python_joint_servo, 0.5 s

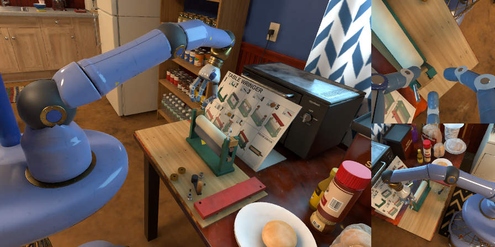R joints -10 64 27 40 -18 100 -91, 572 192 211, -37 -6 -93, -46 88 13, 39, tips 0 -29 147, 22 13 145, -25 14 147. Torso joints 557. Base. Camera 101 -522 606, 44 74 -51, 88 -46 9
arm.servo_j([-0.170, 1.124, 0.478, 0.706, -0.314, 1.743, -1.595])
arm.gripper.move(0.039)
arm.move_thumb(0.000, -0.029, 0.147)
arm.move_index(0.022, 0.013, 0.145)
arm.move_middle(-0.025, 0.014, 0.147)
torso.move(0.557)
base.move(0.000, 0.000, 0.000)

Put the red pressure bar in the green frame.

arm.servo_j([0.007, 0.836, 0.441, 1.026, -0.247, 1.692, -1.428])
arm.gripper.move(0.091)
arm.move_thumb(0.000, -0.053, 0.147)
arm.move_index(0.046, 0.026, 0.147)
arm.move_middle(-0.046, 0.027, 0.147)
